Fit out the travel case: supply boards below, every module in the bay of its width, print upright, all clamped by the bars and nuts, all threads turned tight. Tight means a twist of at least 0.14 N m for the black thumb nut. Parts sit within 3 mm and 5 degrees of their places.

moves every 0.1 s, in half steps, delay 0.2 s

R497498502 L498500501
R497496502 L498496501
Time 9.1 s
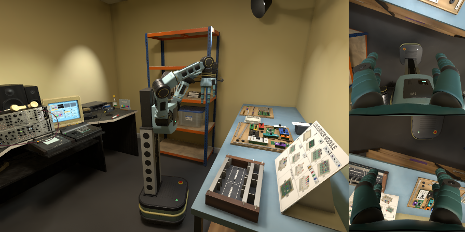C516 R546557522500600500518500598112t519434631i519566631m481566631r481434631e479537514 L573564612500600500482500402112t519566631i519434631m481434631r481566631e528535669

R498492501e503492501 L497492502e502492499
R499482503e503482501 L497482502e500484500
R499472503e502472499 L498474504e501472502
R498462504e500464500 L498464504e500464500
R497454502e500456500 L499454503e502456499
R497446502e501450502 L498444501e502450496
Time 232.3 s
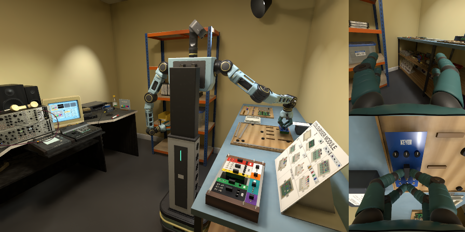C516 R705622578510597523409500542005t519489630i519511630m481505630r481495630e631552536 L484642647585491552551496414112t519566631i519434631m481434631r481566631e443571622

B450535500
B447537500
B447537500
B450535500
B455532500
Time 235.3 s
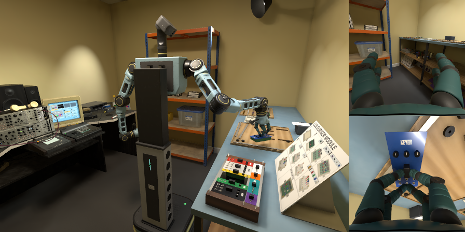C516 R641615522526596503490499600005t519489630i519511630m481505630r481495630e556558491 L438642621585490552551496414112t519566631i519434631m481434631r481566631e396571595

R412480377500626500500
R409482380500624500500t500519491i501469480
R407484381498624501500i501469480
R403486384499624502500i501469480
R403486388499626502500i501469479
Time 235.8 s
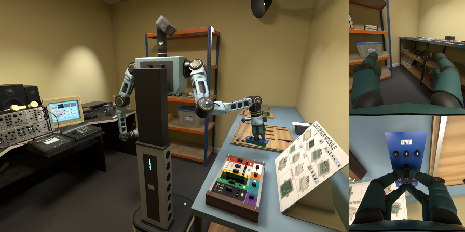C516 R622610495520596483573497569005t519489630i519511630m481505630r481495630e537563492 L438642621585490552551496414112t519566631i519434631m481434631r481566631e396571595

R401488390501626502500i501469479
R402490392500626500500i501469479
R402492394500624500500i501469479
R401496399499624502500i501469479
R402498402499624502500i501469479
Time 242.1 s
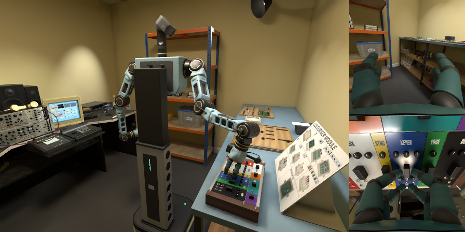C516 R562623429477597509451497413015t519484630i519516631m481512631r481488631e539562491 L438642621585490552551496414112t519566631i519434631m481434631r481566631e396571595

R501458502
R499452502
R499460502
R501476502
hold
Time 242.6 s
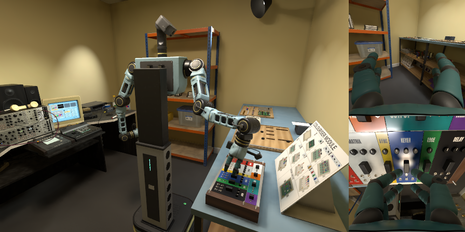C516 R562616429477597509451497413015t519484631i519516631m481516631r481484631e538562491 L438642621585490552551496414112t519566631i519434631m481434631r481566631e396571595

hold
hold
hold
B501496500
B506485501
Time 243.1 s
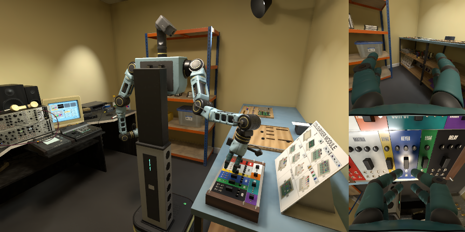C516 R562615429477597509451497413015t519484631i519516631m481516631r481484631e538562491 L438642621585490552551496414112t519566631i519434631m481434631r481566631e396571595

B511471501
B514461501
B514462501
B510472501
hold
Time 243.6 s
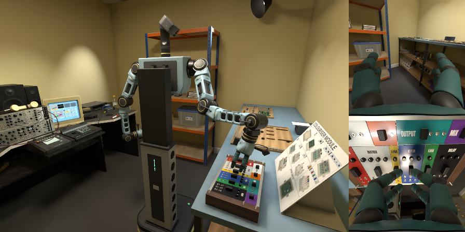C516 R575614428477597509452497413015t519484631i519516631m481516631r481484631e554562490 L451642620585490552552496414112t519566631i519434631m481434631r481566631e411571594

hold
hold
R492496502
hold
hold
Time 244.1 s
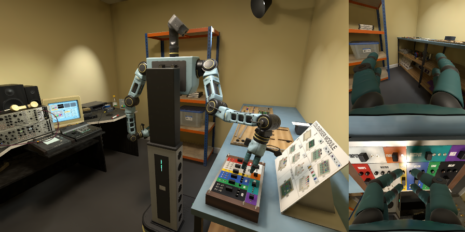C516 R579614428478597509451497413015t519484631i519516631m481516631r481484631e556562490 L454642619585490552552496415112t519566631i519434631m481434631r481566631e414571593

hold
hold
hold
hold
hold
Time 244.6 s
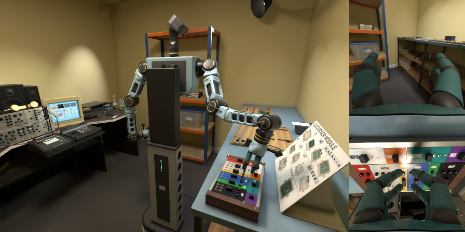C516 R580615427477597509452497413015t519484631i519516631m481516631r481484631e556562489 L456642619585490552552496415112t519566631i519434631m481434631r481566631e414571593

hold
R505480511500498500500
R507458527500494500500
R518448557498486499500e470524527
R529454590497476497500e429512519
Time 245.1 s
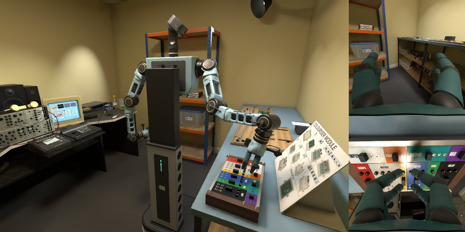C516 R581613428477597509452497412015t519484631i519516631m481516631r481484631e555563490 L456642619585490552552496415112t519566631i519434631m481434631r481566631e414571593

R539472622499468496500e405504518
R543490642503464495500e407498517
R544500652505464495500e430504523
R545502651506464492500e449508526
R547502651504464493500e463502516
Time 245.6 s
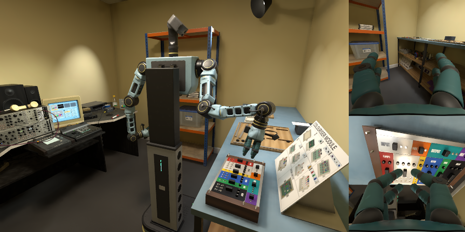C516 R589606452479598501473495404015t519484631i519516631m481516631r481484631e540565495 L456642619585490552552496415112t519566631i519434631m481434631r481566631e414571593

R549502648504462493500e470486496
R549502648505462495500e480470472
R547502649507462494500e496468464
R547502649507462494500e517474462
R549502648507462494500e538490473
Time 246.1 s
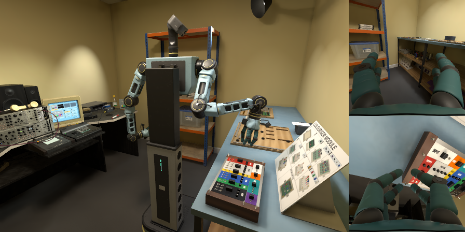C516 R599606483483599496500496400015t519484631i519516631m481516631r481484631e534562494 L456642619585490552552496415112t519566631i519434631m481434631r481566631e414571593

R549502648505462495500e555502483
R549502648505462495500e572506484
R551502648505462495500e590500482
R550502646507462494500e611492480
R552500645507462494500e626484484
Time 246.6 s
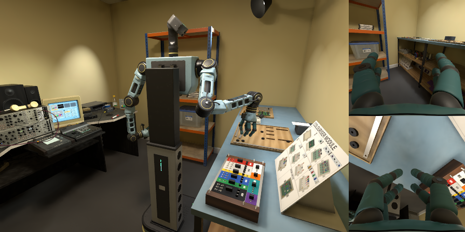C516 R609606511488599494526497403015t519484631i519516631m481516631r481484631e546561489 L456642619585490552552496415112t519566631i519434631m481434631r481566631e414571593

R550500646507462494500e638480498
R550500646507462494500e647476514
R550502646507462496500e643480538
R552502645507462496500e633488561
R552500645507464496500e618494582
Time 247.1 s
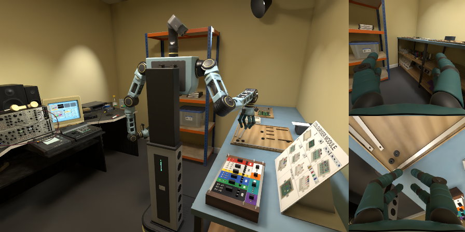C516 R621607545494600494554498416015t519484631i519516631m481516631r481484631e576558490 L456642619585490552552496415112t519566631i519434631m481434631r481566631e414571593

R554498645507464494500
R555498647509462495500
R554504645509462495500
R552514639509464495500
R545532618507470496500
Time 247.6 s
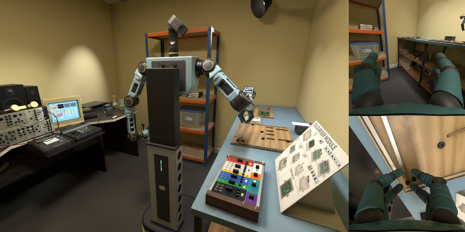C516 R632608576497600496575500434015t519484631i519516631m481516631r481484631e598557510 L456642619585490552552496415112t519566631i519434631m481434631r481566631e414571593

R535548592505476496500
R523564560505482496500
R512572538
R507572519505494496500
R503566510
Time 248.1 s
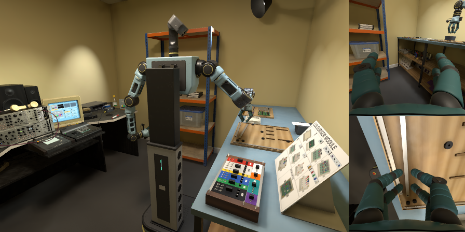C516 R640616594498600498585500447015t519484631i519516631m481516631r481484631e603559529 L456642620585491552552496415112t519566631i519434631m481434631r481566631e414571593

R501546504
hold
R499508498
hold
hold
